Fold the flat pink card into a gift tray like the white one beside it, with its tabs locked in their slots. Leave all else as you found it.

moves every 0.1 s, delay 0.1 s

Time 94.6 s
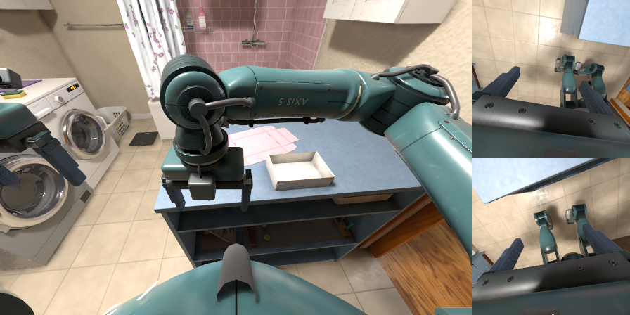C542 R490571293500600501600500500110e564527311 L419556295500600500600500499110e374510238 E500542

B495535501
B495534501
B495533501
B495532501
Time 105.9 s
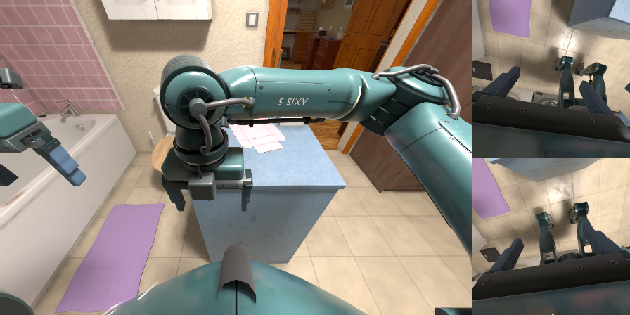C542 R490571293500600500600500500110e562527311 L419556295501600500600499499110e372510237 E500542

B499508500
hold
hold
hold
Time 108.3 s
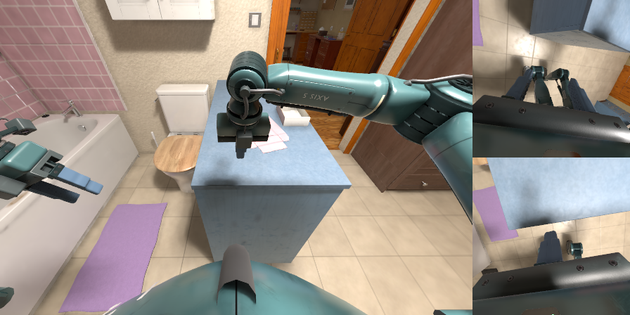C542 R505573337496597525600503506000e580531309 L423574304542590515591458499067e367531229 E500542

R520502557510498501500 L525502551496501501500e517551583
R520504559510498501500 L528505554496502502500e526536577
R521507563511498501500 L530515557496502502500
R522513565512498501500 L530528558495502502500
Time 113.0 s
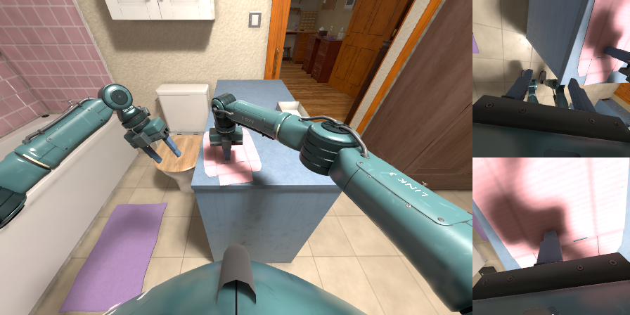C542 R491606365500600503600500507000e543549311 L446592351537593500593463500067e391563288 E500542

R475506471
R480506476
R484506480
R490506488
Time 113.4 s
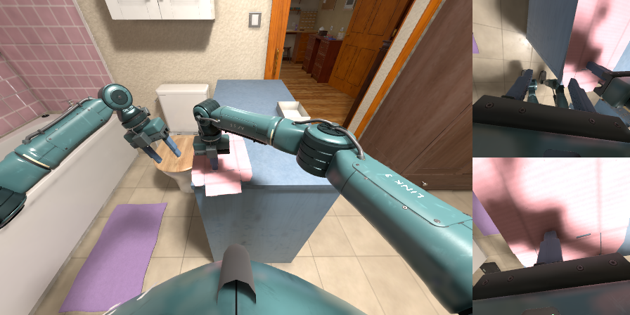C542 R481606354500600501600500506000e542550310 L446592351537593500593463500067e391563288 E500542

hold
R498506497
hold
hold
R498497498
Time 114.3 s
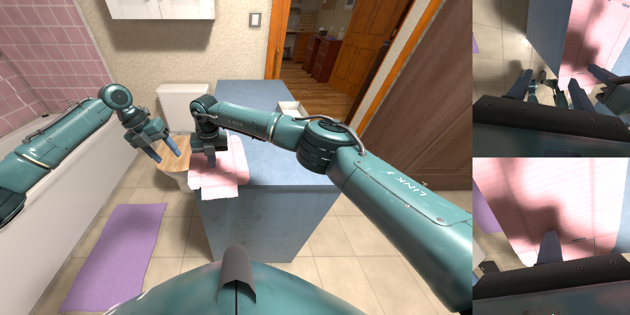C542 R481602357499600504599501512000e542548310 L446592351538593500593462500067e391563288 E500542

R518506547508488501500
R511513528506492500500
R502517509
R494512502502500501500
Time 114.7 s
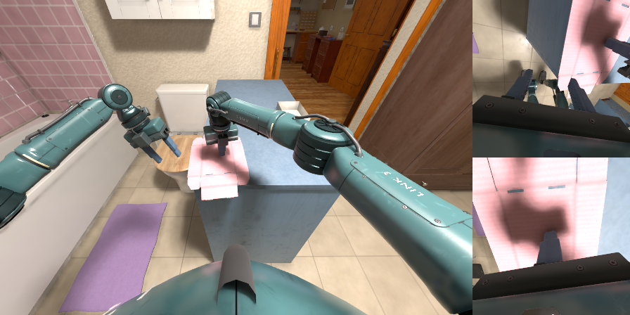C542 R487606372496599514596500526000e540549310 L446592351537593500593463500067e391563288 E500542

R487506501503502501500
R483506500503503501500
R483506499503502501500
R488506499502501501500
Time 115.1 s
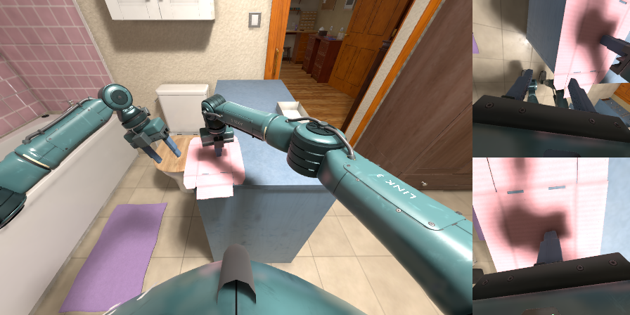C542 R482606373496598518597499523000e536549309 L446592351537593500593463500067e391563288 E500542

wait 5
L499501501
hold
hold
hold
R497507499493502510500 L511507501500496497500
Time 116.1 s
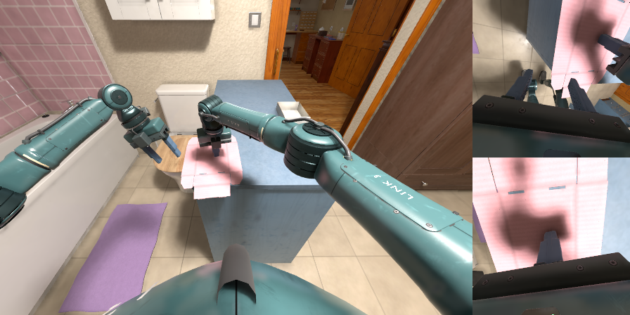C542 R481606373496598519597499523000e535549309 L446592351537593500593463500067e391563288 E500542

R497507499487504518500 L521513501500492494500
R499508499486505520500 L523517501500493493500
R499508499487505518500 L518519501500495493500
R499508499489505513500 L513522501501497494500
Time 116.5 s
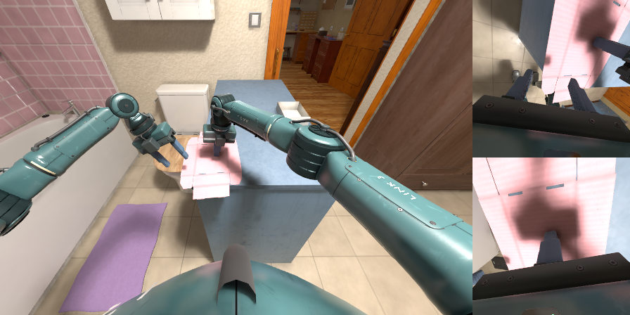C542 R480606373476597506596522518000e538551309 L453597351544590503590456507067e392567287 E500542

R499508499492504508500 L511524502501499495500
R499509499495502504500 L514521503
L518514503
L513499503
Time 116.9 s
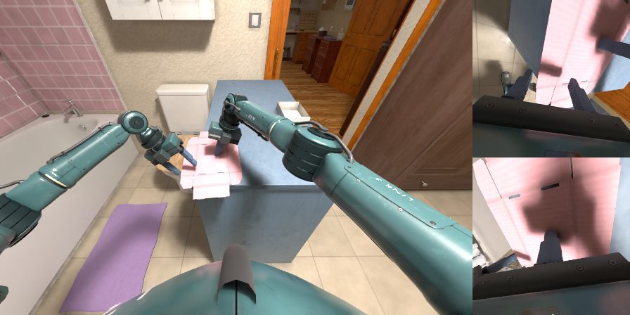C542 R481606373462593496592538510000e534551308 L460607352550586505586450509067e395573287 E500542

L505485502
L506476502
L510474502
L516477503
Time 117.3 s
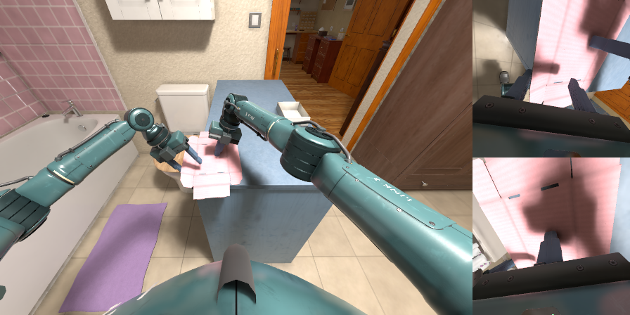C542 R481606373462593496592538510000e534551308 L463602352550587505586450509067e396571288 E500542

L521484504
L522493504
L521500504
L517505503
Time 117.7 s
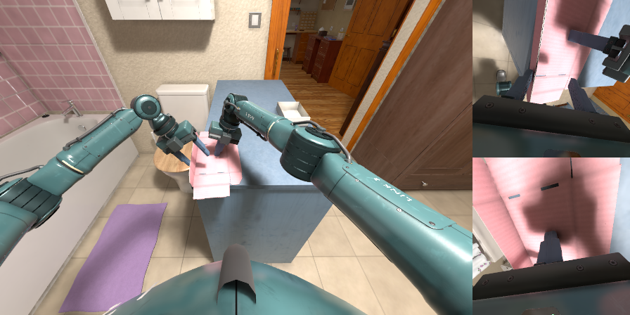C542 R481606373462593496592538510000e534551308 L471595353550587505586450509067e400569293 E500542

L513507502
L507506501
R499507499 L501504501500500501500
R501497499499501501500 L491500503499500505500
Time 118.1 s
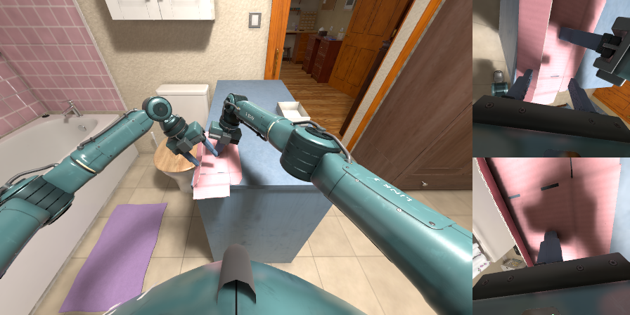C542 R481606373462593496592538510000e534551308 L476596354550587506586450509067e404570295 E500542

R507487499 L481497506498500511500
R523479499500500499500 L476504509498500518500
R537477498500501495500 L475513510498500523500e510481513
R543483494500507493500 L478518509498500522500
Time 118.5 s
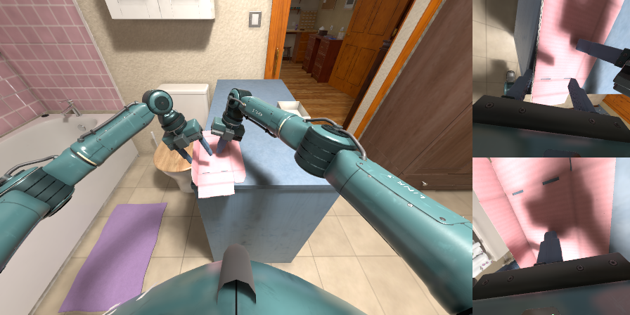C542 R485601373463593496592538509000e545550310 L470596356535594504593465510067e405566298 E500542

R542488488500513493500 L481518508498500519500
R541493483501521494500e559505495 L488514505498500514500
R539495478502529496500 L496508503499500510500
R538497475502533497500 L500505502500500507500
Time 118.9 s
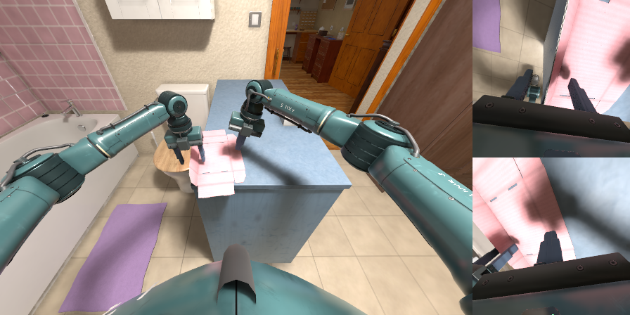C542 R504595368473596504596528491000e569550311 L462604359507600500599493510067e411561302 E500542

R527497481502524498500 L501502501500500504500
R510499492500510499500
hold
hold
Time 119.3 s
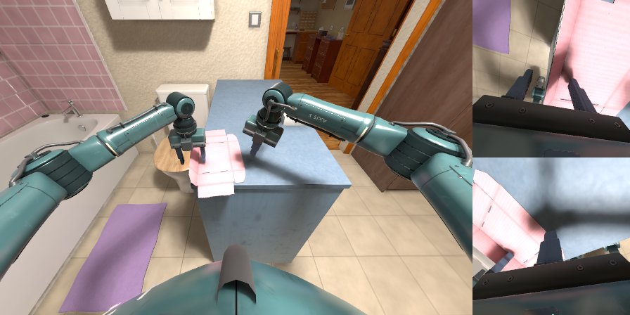C542 R516593361479597515588526460000e586550307 L462605360500600500599500510067e413561304 E500542

hold
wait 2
L500501499
hold
hold
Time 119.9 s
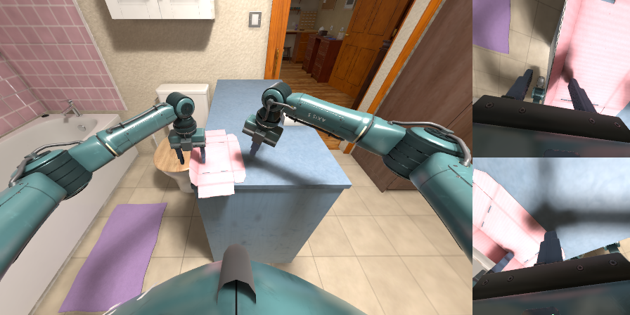C542 R515593361479597514588525460000e585550307 L462605360500600500599500510067e413561303 E500542

R503501475499516502500 L503500500500499500460
R507502450498532504500 L505500500500499500460
R509501441498537506500 L506499500500499500460
R508501442498537507500 L505499501500499500460
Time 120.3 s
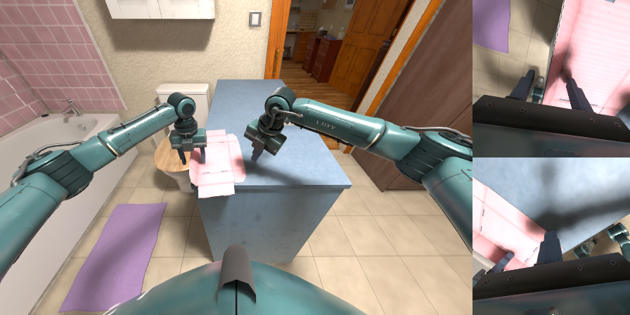C542 R517594351480596518576527440000e592551303 L463605360500600500599500511055e414561304 E500542

R507502442497537508500 L504500501500499500460
R508502441497537508500 L505500501500499500463
R509501441497537508500
R508501446498535509500
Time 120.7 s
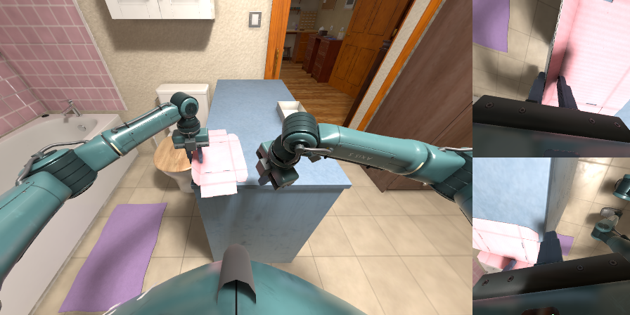C542 R520595325482595526529531409000e603555296 L465605360500600500599500513020e416561304 E500542

R504501467499522506500
R501501488
hold
hold
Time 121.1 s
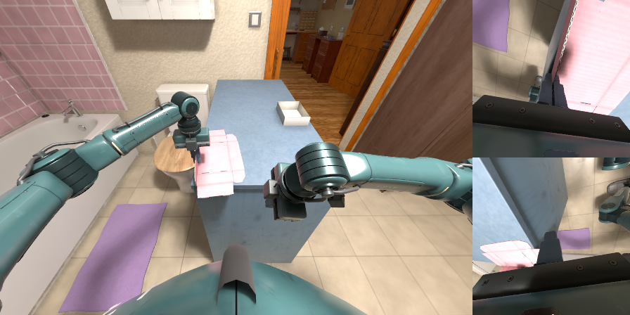C542 R523595310483593531495531405000e606558293 L465605360500600500599500513001e416561305 E500542

L500498500
L500494500500501500500
L500491500500507500500
L501491500500513500500
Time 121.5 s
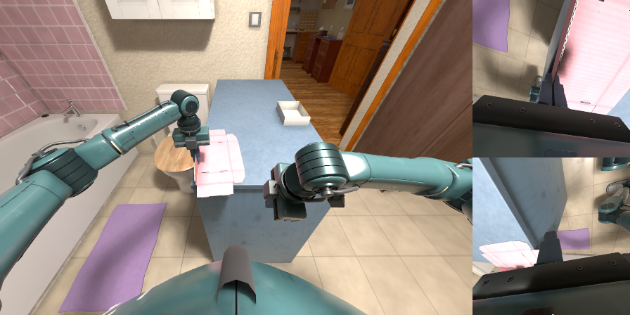C542 R523595310483594531495530405000e606558293 L465603360500600500599500511001e416560305 E500542

L502492501500520500500
L504494501500525500500
L506497502500528500500
L508499503500531500500
